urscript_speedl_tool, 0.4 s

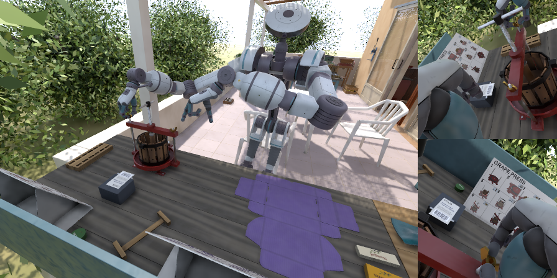R -448 456 1025, -3 100 -5, -39 -6 -92, 3, tips 26 40 133, 27 73 135, 9 56 79. L -45 388 883, -8 100 -1, 98 8 16, 85, tips 22 14 152, 21 -129 153, 9 -55 93. Base. Camera 743, 2 49 87, 100 -4 0

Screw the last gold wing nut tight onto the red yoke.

speedl(in_tool([-0.004, 0.000, 0.005, 0.01, -0.02, -0.02]), a=5) # right
rq_move(255) # right
set_thumb([0.000, 0.000, 0.000]) # right
set_index([0.000, 0.000, 0.000]) # right
set_middle([0.000, 0.000, 0.000]) # right
speedl(in_tool([0.000, 0.000, 0.000, 0.00, 0.00, 0.00]), a=5) # left
rq_move(72) # left
set_thumb([0.000, 0.000, 0.000]) # left
set_index([0.000, 0.000, 0.000]) # left
set_middle([0.000, 0.000, 0.000]) # left
set_base([0.000, 0.000, 0.000])
